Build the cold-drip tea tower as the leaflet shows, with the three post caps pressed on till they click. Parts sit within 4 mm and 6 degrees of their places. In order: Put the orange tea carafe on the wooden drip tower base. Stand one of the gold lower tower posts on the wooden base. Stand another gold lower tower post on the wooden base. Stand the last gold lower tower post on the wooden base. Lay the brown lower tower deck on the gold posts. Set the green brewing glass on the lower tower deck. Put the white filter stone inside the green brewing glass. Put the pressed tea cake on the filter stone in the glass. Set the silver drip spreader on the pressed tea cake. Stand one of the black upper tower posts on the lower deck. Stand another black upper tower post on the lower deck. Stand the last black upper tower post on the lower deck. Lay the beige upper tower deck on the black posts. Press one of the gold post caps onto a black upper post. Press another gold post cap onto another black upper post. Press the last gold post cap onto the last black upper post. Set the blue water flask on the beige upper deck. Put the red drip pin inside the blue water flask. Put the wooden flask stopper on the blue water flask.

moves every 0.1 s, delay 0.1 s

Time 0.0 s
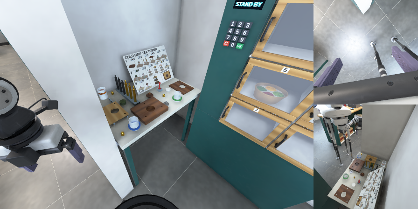C541 R431586287500600500598500519110e418558202 E489541

hold
R500498500
R500493500e500493500
R500487500e500486500
R500480500e500480500
R500476500e500478500
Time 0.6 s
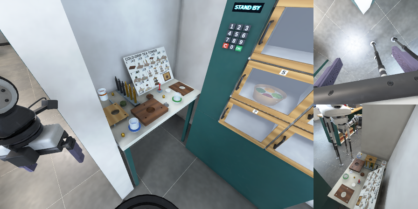C541 R431586287500600500598500519110e418559202 E489541

R500474500e500476501
R500475500e500477500
R500477500e500478500
R500479500e500479500
R500479500e500479500
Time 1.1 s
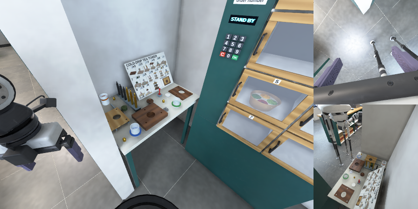C541 R431584287500600500598500519110e418558203 E489541

R500479500e500479500
R500480500e500479500
R500479500e500479500
R500481500e500480500
R500480500e500480500
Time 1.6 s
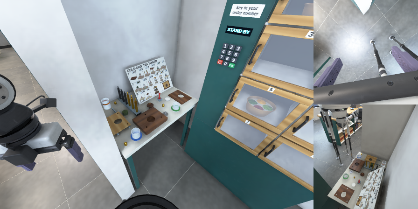C541 R431584287500600500598500519110e418558203 E489541

R500480500e500480500
R500482500e500481500
R500487500e500483499
R500493500e500489499
Re500496500
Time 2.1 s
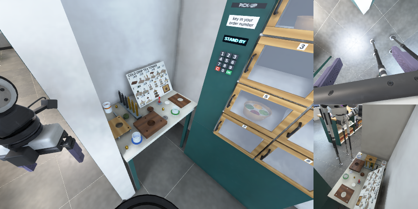C541 R431586287500600500598500519110e418558202 E489541

hold
hold
hold
hold
B500497498
B500492493
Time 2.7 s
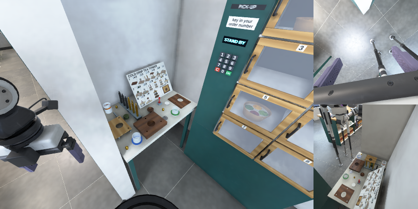C541 R431586287500600500598500519110e418558202 E489541

B499484486
B499476479
B498470473
B498465469
B498462467
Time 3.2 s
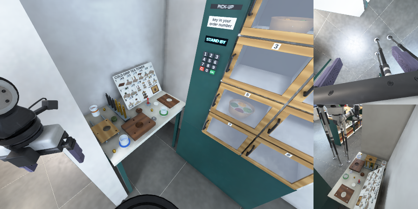C541 R431586287500600500598500519110e416558201 E489541

B498460465
B497460465
B497462466
B498465469
B499470473
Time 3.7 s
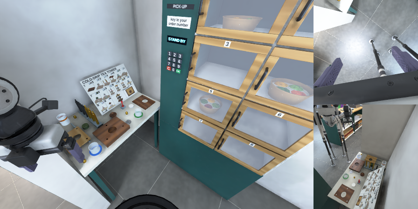C541 R431586287500600500598501519110e416558201 E489541

B499476479
B499483485
B499490491
hold
hold
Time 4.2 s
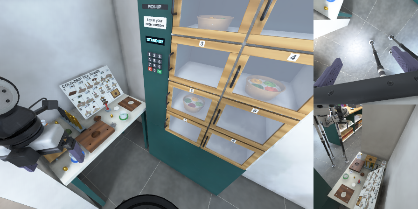C541 R431586287499600500598501519110e417557202 E489541

hold
hold
hold
hold
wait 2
R501501501
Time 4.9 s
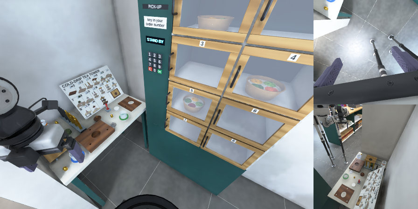C541 R431586287500600500598500519110e418558202 E489541

R503502504501500498500
R506502507502500497500e499500501
R508503509503499496500e500498500
R510504512504498495500e500498501
R513505515505498493500e499500502
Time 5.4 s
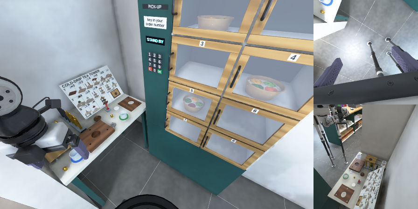C541 R433587291504600503598495520110e418557203 E489541

R516506518506498492500e499499502
R518505520507498491500e499499501
R520505522508497489500e498501503
R523504524508496487500e497502505
R525503527509494486500e498500504
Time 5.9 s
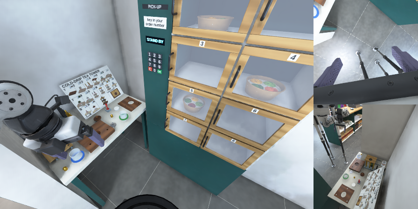C541 R443590301521597515594476523110e417557205 E489541

R526501528509493485500e498500504
R526499529509492483500e498500504
R526496531509491481500e498500505
R526494533509489480500e498500505
R524491535509487479500e498499506
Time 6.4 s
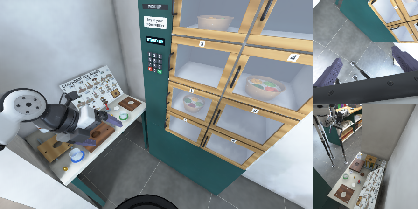C541 R457590316545583533579446529110e416556207 E489541

R522489535508486478500e497500505
R518487536508484477500e497501506
R513486537507482476500e497501506
R506485537506480475500e498499506
R499485537505478474500e498500506
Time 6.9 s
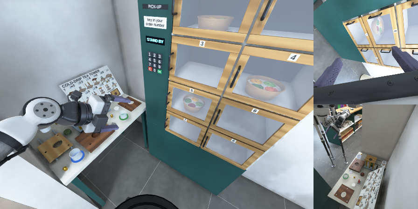C541 R467584335561555558540416538110e414556211 E489541

R492486537504476473500e497501506
R485488536502474471500e497502507
R478489534498471464500
R474490529494470456500
R474490522491472451500
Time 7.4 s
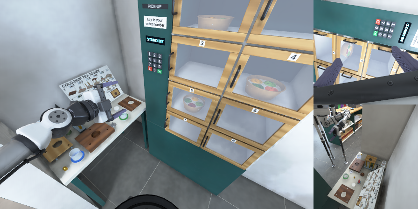C541 R461576354548523585470414540110e412556215 E489541

R477492516491476450500
R479493512492480450500e495514503
R479496510493482450500e495515503
R478498509494484450500e496513504
R478502507494484450500e496513503
